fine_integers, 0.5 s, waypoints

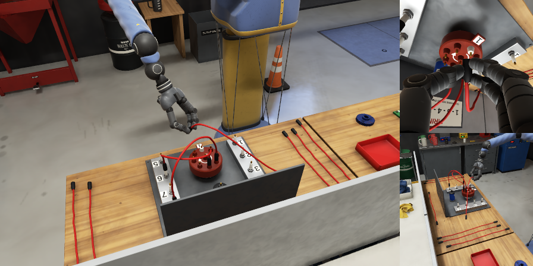R 718 -640 211, 45 32 -83, -57 82 1, 6, tips 0 -14 175, 15 14 177, -15 15 178. Base. Camera 1611 -834 1003, -72 19 -67, 29 95 -4
71764,-63984,21143,-7677,24580,2475,599,0,-1404,17524,1517,1353,17656,-1517,1538,17756,0,0,0

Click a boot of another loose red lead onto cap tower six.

81375,-64394,17937,-6307,20270,3636,0,0,1846,15560,1517,-1100,16504,-1517,-1358,16258,0,-2,-3
